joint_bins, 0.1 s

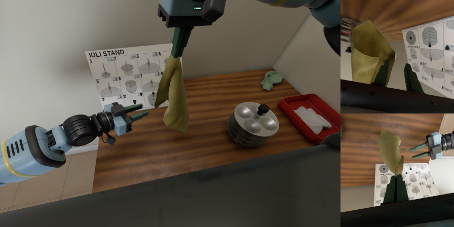R joints 125 31 -76 99 102 -97 55, 478 -97 383, 14 18 -97, -29 95 13, 2. L joints 70 46 -72 116 49 -18 11, 487 30 159, 45 -84 -31, 88 47 1, 32. Torso joints 456. Base. Camera 155 -14 563, 58 -12 -80, -20 -98 0

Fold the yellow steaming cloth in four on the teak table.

128 128 128 128 128 128 128 0 128 128 128 128 128 128 128 75 128 128 128 128
